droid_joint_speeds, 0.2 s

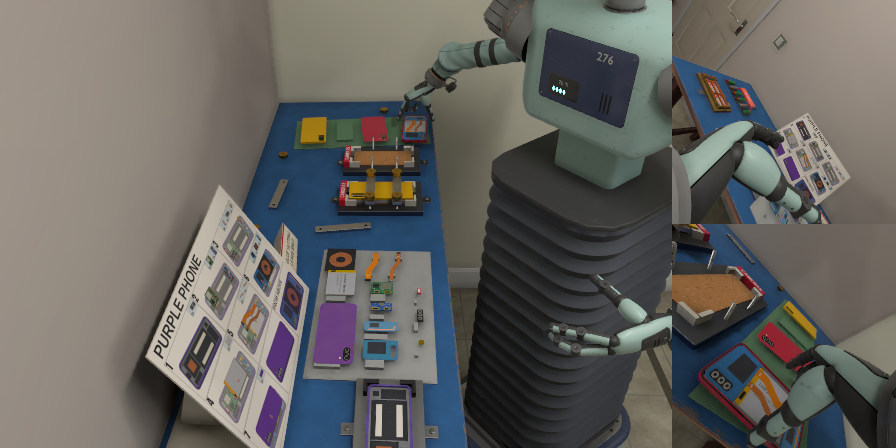R joints -59 21 48 92 96 -47 -24, -78 -634 870, 0 1 -100, 75 -66 0, 59, tips 13 -9 104, 13 88 104, 6 36 62. L joints 9 90 -38 112 30 30 131, 417 291 1109, 17 -98 6, -95 -15 29, 81, tips 13 10 103, 18 -89 104, 3 -89 105. Torso joints 356. Base. Camera 984 622 1688, -42 -69 -59, -83 55 -5

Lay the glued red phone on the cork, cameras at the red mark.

[0.24, -0.18, 0.13, -0.12, -0.10, -0.09, -0.19, 0.27, 0.000, 0.000, 0.000, 0.000, 0.000, 0.000, 0.000, 0.000, 0.000, 0.00, 0.00, 0.00, 0.00, 0.00, 0.00, 0.00, 0.00, 0.000, 0.000, 0.000, 0.000, 0.000, 0.000, 0.000, 0.000, 0.000, 0.000, 0.000, 0.000, 0.00]
